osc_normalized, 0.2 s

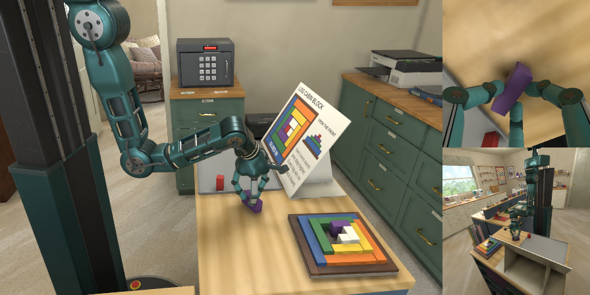R 428 79 43, 0 0 -100, -70 -72 0, 28, tips 0 -27 153, 18 11 151, -16 9 152. Base. Camera 476 -660 589, -16 87 -46, 98 18 0

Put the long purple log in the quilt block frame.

[0.052, -0.024, 0.116, 0.006, 0.004, -0.034, 0.83, 0.000, 0.000, 0.000, 0.003, 0.001, 0.007, 0.000, 0.000, 0.000, 0.000, 0.000, 0.000]
